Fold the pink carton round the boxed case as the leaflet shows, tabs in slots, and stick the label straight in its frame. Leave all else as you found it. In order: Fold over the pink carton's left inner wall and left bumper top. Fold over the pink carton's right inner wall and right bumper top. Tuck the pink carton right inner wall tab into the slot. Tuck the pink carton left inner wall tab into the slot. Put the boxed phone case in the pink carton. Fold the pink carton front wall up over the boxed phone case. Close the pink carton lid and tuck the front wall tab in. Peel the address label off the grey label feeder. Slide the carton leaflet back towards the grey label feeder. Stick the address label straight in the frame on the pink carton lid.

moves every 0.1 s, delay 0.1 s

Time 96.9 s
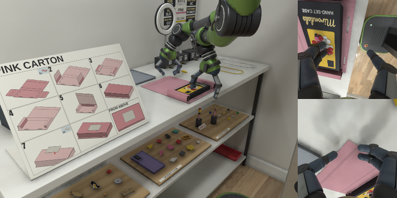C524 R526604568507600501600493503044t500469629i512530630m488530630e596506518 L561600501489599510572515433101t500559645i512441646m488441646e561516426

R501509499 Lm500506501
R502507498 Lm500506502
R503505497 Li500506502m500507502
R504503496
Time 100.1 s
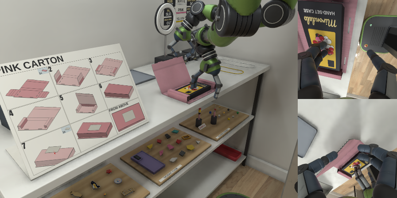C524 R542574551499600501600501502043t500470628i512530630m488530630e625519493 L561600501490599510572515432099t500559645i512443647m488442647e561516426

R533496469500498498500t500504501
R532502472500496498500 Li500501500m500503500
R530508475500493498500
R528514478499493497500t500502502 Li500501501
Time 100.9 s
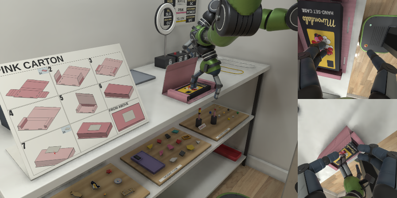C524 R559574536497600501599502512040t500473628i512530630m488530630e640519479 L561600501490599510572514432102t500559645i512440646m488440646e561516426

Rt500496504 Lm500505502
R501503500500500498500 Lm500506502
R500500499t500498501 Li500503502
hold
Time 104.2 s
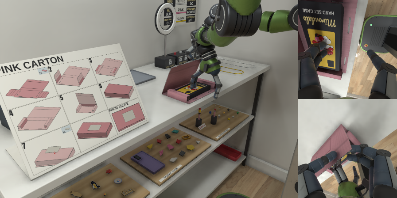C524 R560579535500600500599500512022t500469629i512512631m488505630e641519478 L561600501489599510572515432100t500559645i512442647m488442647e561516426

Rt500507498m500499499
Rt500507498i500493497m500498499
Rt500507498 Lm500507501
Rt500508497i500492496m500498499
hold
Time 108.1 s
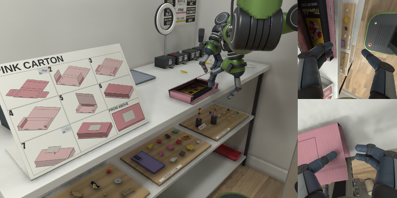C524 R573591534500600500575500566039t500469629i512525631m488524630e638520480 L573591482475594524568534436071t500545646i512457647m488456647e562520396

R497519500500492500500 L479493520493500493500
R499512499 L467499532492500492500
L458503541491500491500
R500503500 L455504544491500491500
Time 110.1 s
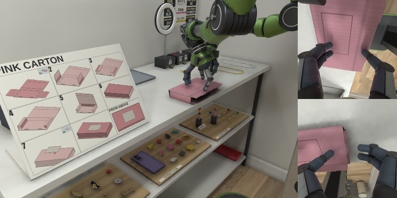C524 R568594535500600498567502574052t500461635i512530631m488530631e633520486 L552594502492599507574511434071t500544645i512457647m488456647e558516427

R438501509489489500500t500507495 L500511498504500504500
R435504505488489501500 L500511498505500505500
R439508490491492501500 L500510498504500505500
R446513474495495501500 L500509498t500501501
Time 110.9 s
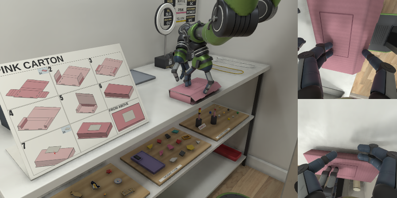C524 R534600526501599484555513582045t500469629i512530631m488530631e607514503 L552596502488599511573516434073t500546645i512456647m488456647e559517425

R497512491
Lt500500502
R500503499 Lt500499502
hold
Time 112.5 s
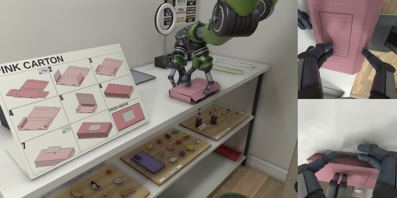C524 R533604523501599484555513582045t500469629i512530631m488530631e607514503 L552596502488599511573516434072t500546645i512457647m488457647e559517425

Lt500497500i500502500
R501499498 L500505499502500502500i500501500m500501500
R504499497499500500500 L501504499503500503500t500498501m500500499
R506500495 L502504498504500504500m500499500
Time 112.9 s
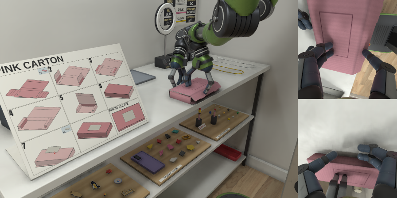C524 R533604523501599483555513582045t500469629i512530631m488530631e607514503 L552597501487599512573517434071t500546645i512457647m488458646e559517424

R508500494 L503503498505500505500i500500499m500499500
R508500494 L503504498506500507500t500500501i500499500
R506499495 L502506499507499508500m500499500
L501508499507499507500
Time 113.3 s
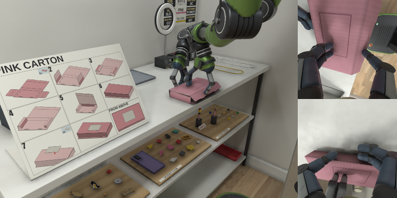C524 R535604521501599483555514582045t500469629i512530631m488530631e610515501 L553597501483597516572524435072t500546645i512457647m488457646e560518420

R502500498 L500507500505500505500
Lt500499501
hold
L500500500500500500500
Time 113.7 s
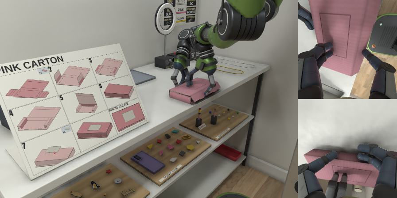C524 R536604521501599483555514582044t500469629i512530631m488530631e610515501 L553597501480596519571528436072t500546645i512456647m488456646e561518419

Rm500499500
hold
Lt500498501
hold
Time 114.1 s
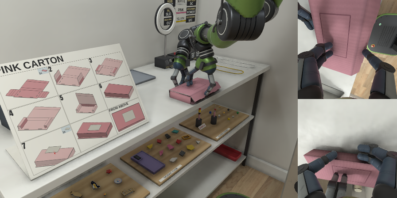C524 R536604521501598483555514582044t500469629i512530631m488530631e610516501 L553597501481597518572526435073t500547646i512456647m488456646e561518419

Lt500497501
L500504500502500502500t500497500
L499507501503500504500
L498507501504500504500t500497500
hold
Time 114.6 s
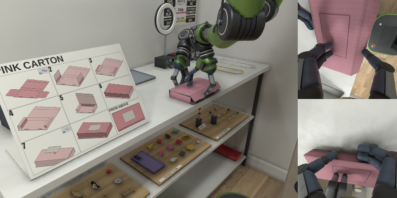C524 R536604521501598483555514582044t500469629i512530631m488530631e610515501 L553597501479596519571528435072t500546645i512456647m488456646e561518418

L498505501
hold
hold
hold
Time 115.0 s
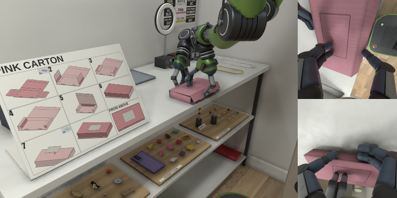C524 R536604521501598483555514582044t500469629i512530631m488530631e610515501 L553598501479596520571529436072t500545645i512456647m488456646e561518418

hold
Rm500501500
R501499499 L499504501502499503500
L498505502504499505500
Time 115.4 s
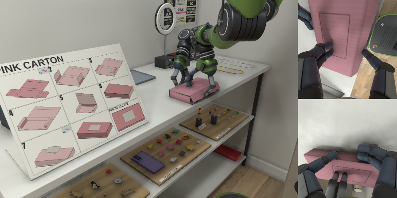C524 R536604521501598483555514582044t500469629i512530631m488530631e610515501 L553598501478595520571530436072t500545645i512456647m488456646e561518418

L497506502506500507500t500497501
L496505503508500508500
Rm500499500 L495502504507500508500
L495498504
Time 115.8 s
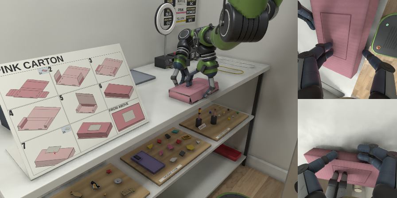C524 R536604521501598483555514582044t500469629i512530631m488531631e610515501 L553599502473593525569537438073t500546646i512456647m488456646e561519416

L495495504
L495493504t500495500
Rt500500501 L495492505t500494500
L495492506502500501500t500492500
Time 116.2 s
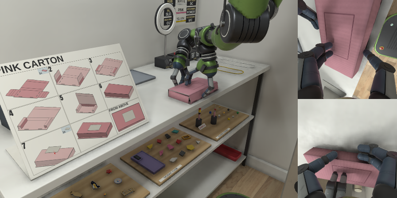C524 R535604521501598483555514582044t500469629i512530631m488530631e610515501 L551598502470592527568540439076t500549646i512456647m488456646e562519415

L494493507t500490500
Rt500499500 L494495508t500489500
L494499507t500488500
L495503506500500500500t500487500
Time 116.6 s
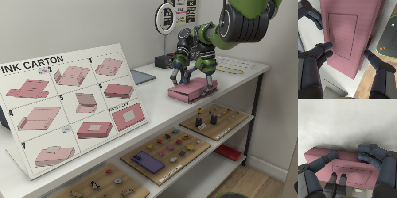C524 R535603521500599483555514582044t500469630i512530631m488531631e610515501 L550596504470591527568540439077t500550646i512456647m488456646e561519416

L495506505499500499500t500486499
Rm500498500 L495508505498500498500t500485499
L496509505498499497500t500485499
L496507504498499497500
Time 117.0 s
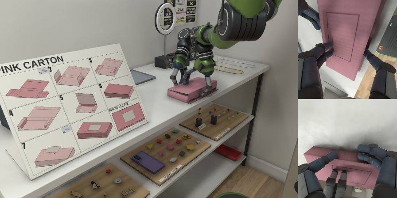C524 R535603522500599483555514582044t500470629i512530631m488531631e610515501 L549599504473593524569536437073t500547645i512456647m488456646e561518419

L498505503499500498500t500487500
Rt500498500 L500505500t500487500
L502504499500500499500t500487500
Rm500497499 L503504498t500487500m500501501
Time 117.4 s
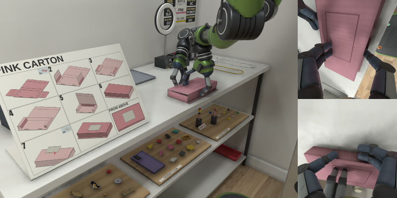C524 R535604522500599483555514582044t500470629i512530631m488531631e610515501 L550599504474594523569535437073t500545645i512454646m488454646e561518420

L504503497m500503501
Rm500497499 L504503497t500490500i500505501
L504502497499500499500m500506501
Rt500498501 L503502498t500493500i500508500m500508500
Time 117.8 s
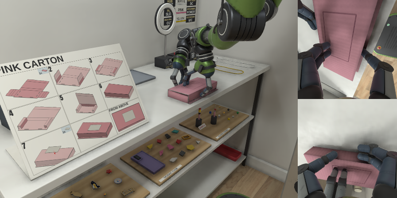C524 R535604521501599483555514582044t500469629i512530631m488530631e610515501 L551599503474594524570535437073t500541646i512451647m488451647e561518418

L503502498t500494500i500509500m500509500
L503502498t500495500i500510500m500510500
Li500510500m500510500
Rt500499500m500498499 Lt500496499i500511500m500511500
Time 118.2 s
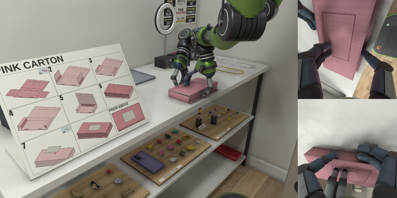C524 R536604521501598483555514582045t500468630i512530631m488530631e610515501 L552599503474594523570535437072t500542646i512453646m488453646e561518417

Li500511500
Lt500497499m500510500
L501502498t500497500i500511500m500511500
L501502498t500498500
Rt500498500i500501500m500501500 Lt500502501i500506501m500506501
R499499500 L505501495t500503500
R497498502m500502500 L508498490t500504500i500504500m500504501
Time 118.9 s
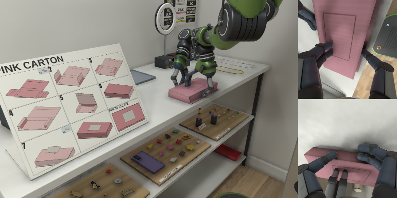C524 R536604521501598483555514582046t500467630i512531631m488529630e610516501 L552599503474594524570535437071t500544646i512456647m488456647e561518417

R494491505 L509489484t500504500i500503500m500503501
R492482507t500501500 L507478479i500502500m500502500
R492470507m500501501 L502466477t500502500i500496500m500497500
R493463506 L498460477i500494500m500495499
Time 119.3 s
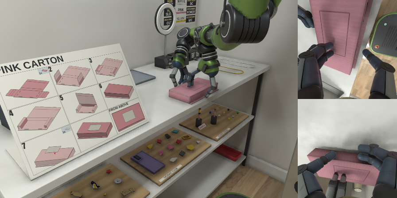C524 R534601523501598483555514582047t500467630i512531631m488531630e609515501 L554595498475594523570534437073t500548646i512458647m488458648e562519410

R496469504 L496467482m500495499
R498481502
Lm500498500
hold
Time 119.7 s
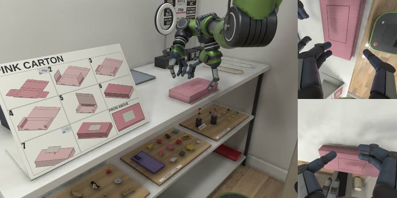C524 R532592524501599483555514582047t500467630i512531631m488532631e610515501 L553586492475594523570534437079t500549646i512453647m488453647e562520405

Lm500499500
hold
hold
hold
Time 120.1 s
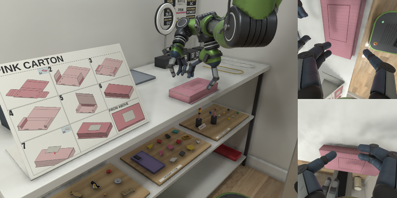C524 R532591524501598483555514582047t500467630i512531631m488532631e610515501 L553585493475594523570534437079t500549646i512453647m488452647e562520405

R501499498
hold
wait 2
Lt500501500i500498500m500499500
Lt500507501i500493501m500493501
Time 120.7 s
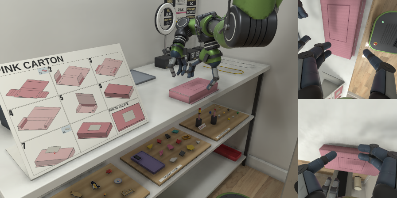C524 R532591524501598483555514582047t500467630i512531631m488532631e610516501 L553585493475594523570534437080t500549646i512452647m488452647e562520405

Lt500514501i500484501m500487501
Lt500519501i500479500m500478500
Lt500517500i500481499m500485500
Lt500513498m500488498
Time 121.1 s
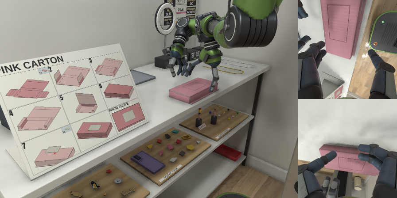C524 R532591524501598483555514582047t500467630i512531631m488532631e610516501 L553585493475594523570534437120t500568647i512431648m488431648e562520405

hold
Lt500503499m500496499
hold
Rt500493509i500508509m500508509 L498500495t500492500i500508500m500509500
Rt500489516i500513516m500512516 L493500486t500488500i500512499m500513500
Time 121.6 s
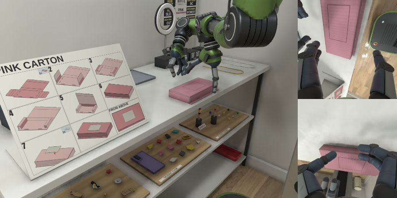C524 R532591524501598483555514582048t500467630i512531631m488532631e610516501 L553585493475594523570534437126t500575646i512426647m488426646e562520405

Rt500490513 L485501473499500499500t500489500i500510499m500512500
Rt500495507 L476503458498501498500t500489499i500510499m500511499
Rt500498502 L469503447498501498500t500489500i500512500m500512500
L466504440498502498500t500489500i500512500m500512500
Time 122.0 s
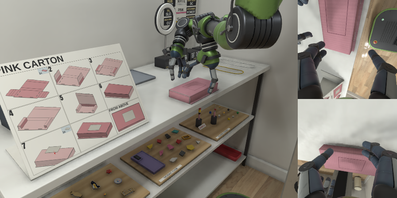C524 R532591524501598483555514582071t500456645i512544646m488544646e610516501 L549586486476595522570532436104t500561646i512439647m488441647e563520400

L465504438498502498500t500488500i500512500m500513500
L464504438t500488500i500512500m500512500
R501499499 L462505440498501499500t500489500i500512500m500512500
R501497497501501501500 L460505442t500488500i500512500m500512500
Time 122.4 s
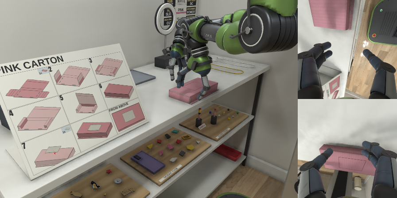C524 R532591524501598483555514582072t500455645i512544647m488544647e610516501 L536588464480596521570529434071t500545646i512456647m488458646e570518384

R501495495502502503500 L458505443t500488500i500512500m500512500
R501493492502503505500 L456505444t500488500i500512500m500512500
R502490489503505507500 L455505445t500488500i500512500m500512500
R502487487503506509500 L455506445t500488500i500512500m500512500
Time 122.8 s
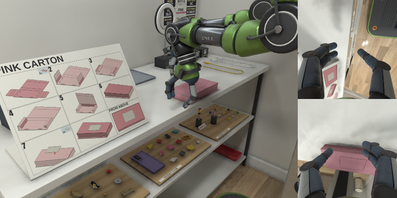C524 R532590522497599484557514581072t500455645i512544647m488544647e615517498 L522589446481596520569528434043t500531646i512470647m488472646e580517384

R502486486503507510500 L454505445t500488500i500512500m500510500
R502485485504507510500 L452503446t500494498i500505499m500504499
R502485485504507510500 L450500447500500502500t500497500i500502500m500502500
R502485485504507510500 L450499448500500503500t500496498i500503499m500503499
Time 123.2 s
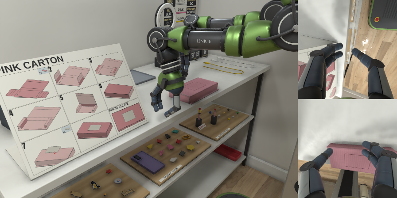C524 R532586519487598488560517578072t500455645i512544647m488544647e622519493 L510591430481596521569528434020t500519645i512481647m488482646e583517390

R501485485504507510500 L450498448500500503500t500488496i500509497m500509497
R502486485504507510500 L449497448501499503500t500499500i500501500m500501500
R502486485504506510500 L448494450502499504500t500495499i500504499m500504499
R502487486503506510500 L447489452504499507500t500504502i500498501m500497501
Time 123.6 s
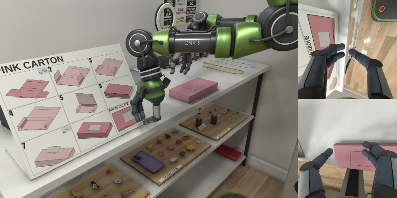C524 R532581513474596495565521573072t500455645i512544647m488544647e633520485 L491590411479595523569531434010t500513643i512486645m488486645e574519399

R501489488503505508500 L446485454506500509500t500504502i500498502m500498502
R501492491502504506500 L445482456508500510500
R501494494501503504500 L445481457509500511500i500499501
L445480458509500511500
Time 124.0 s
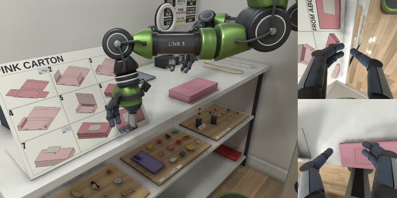C524 R532577510466594499567525570072t500455645i512544647m488544647e639520482 L474586397470591530566542438015t500516645i512484647m488484647e563520400

L444480459509500511500
L444481461509500511500
L442482464509499510500
L440483467509499510500
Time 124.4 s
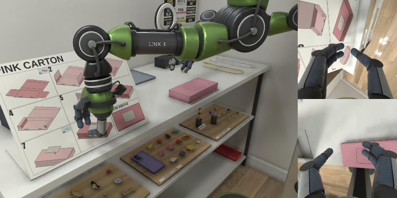C524 R532577510465594500567526569072t500455645i512544647m488544647e640520482 L455580384460583539560556443016t500517646i512484647m488484647e548519396

L438483470509499510500
L438484472509500510500
L437484473509500510500
L437484473509500510500
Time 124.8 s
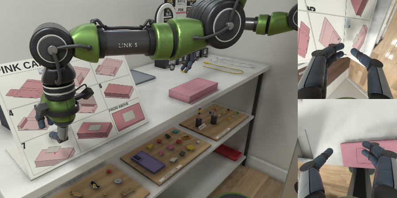C524 R532577509465594500567526569072t500455645i512544647m488544647e640520482 L435575374451573548553568450016t500517646i512484647m488484647e530513387

L443485475508499509500
L454487480507499507500
L468491486505499505500
L482494492
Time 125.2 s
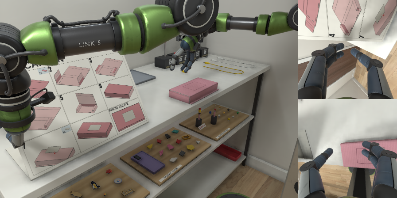C524 R532577509465594500567525570072t500455645i512544647m488544647e640520482 L416571366445564554546577457016t500517646i512484647m488484647e515504379

L492496496501500502500
hold
L500498500
hold
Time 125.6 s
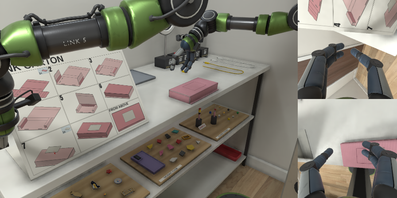C524 R532577509465594500567526570072t500455645i512544647m488544647e640520482 L413570365443561555545579458016t500517646i512484647m488484647e513502377

hold
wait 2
R502500501 L502498501
hold
hold
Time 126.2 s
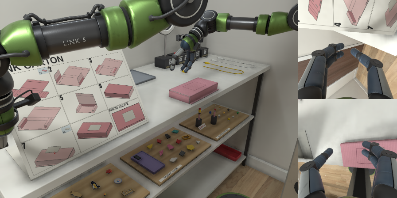C524 R532577510465594500567525570072t500455645i512544647m488544647e640520482 L413570365443561555545579458016t500517646i512484647m488484647e513503377

L502498501
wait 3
L497504505
L492510510
L487516516
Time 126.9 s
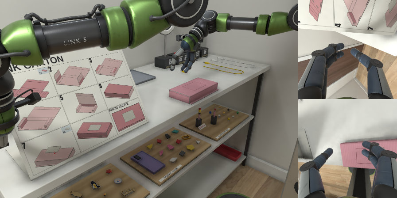C524 R532577510465594500567525570072t500455645i512544647m488544647e640520482 L412570366443561555545579458016t500517646i512484647m488484647e512502378

L484519519499500500500
L489517519
L496511517
L504505513
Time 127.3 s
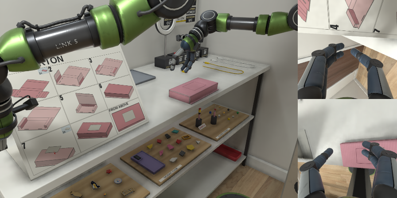C524 R532577510465594500567525569072t500455645i512544647m488544647e640520482 L408576371444562555545579457016t500517646i512484647m488484647e507499378

L509501512
L513499513
L517499516
L520499519
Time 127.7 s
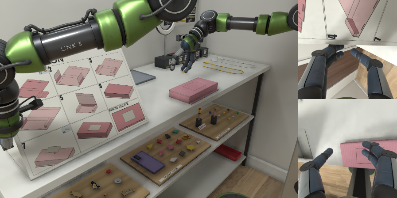C524 R532577510465594500567525570072t500455645i512544647m488544647e640520481 L410577376443562554545578457016t500517646i512484647m488484647e512503382

L522499521500500501500
L523499523
L523499522
L521499520
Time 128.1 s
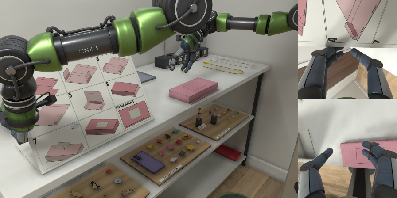C524 R532577510465594500567525570072t500455645i512544647m488544647e640520482 L416577383443562554545578457016t500517646i512484647m488484647e521509387

L517499516
L512499511i500500499
hold
hold
